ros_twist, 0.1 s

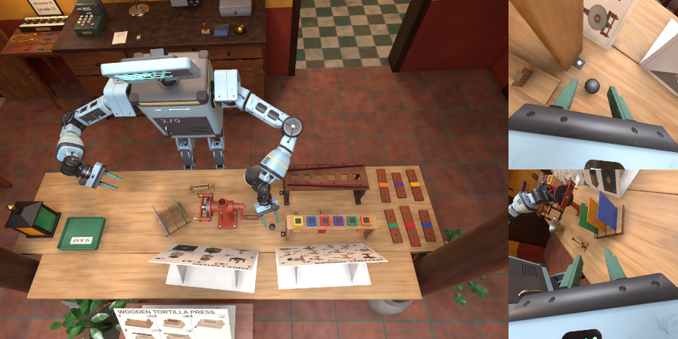R 398 -291 241, 13 80 -58, 69 -50 -53, 40. L 529 438 57, 53 22 -82, 38 -92 0, 55. Base. Camera 1059 432 1454, -51 -5 -86, -1 100 -5

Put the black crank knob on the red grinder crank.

right_twist: {linear: {x: 0.000, y: 0.000, z: 0.000}, angular: {x: 0.00, y: 0.00, z: 0.00}}
right_gripper: {position: 0.040}
left_twist: {linear: {x: 0.019, y: 0.007, z: -0.069}, angular: {x: 0.00, y: 0.00, z: 0.00}}
left_gripper: {position: 0.055}
cmd_vel: {linear: {x: 0.000, y: 0.000}, angular: {z: 0.00}}
